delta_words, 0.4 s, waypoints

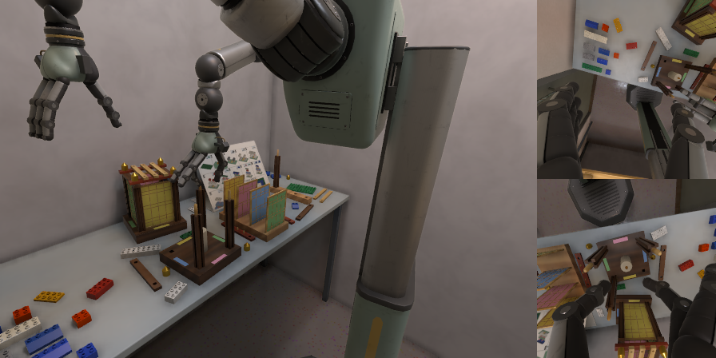R -171 296 786, -4 100 -4, -69 -5 -72, 46, tips 0 -33 145, 23 103 129, 0 31 147, -23 102 129. L -379 107 570, -1 100 1, 46 0 89, 126, tips 0 76 145, 23 -74 147, 0 -74 147, -23 -74 147. Base. Camera 604, 1 34 94, 100 -4 0

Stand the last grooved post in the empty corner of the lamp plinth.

R right 50 up 1 away 140 cw 17 open 1t500499500i500500500m500500500r500500500 L right 0 tipaway 0 B500500500
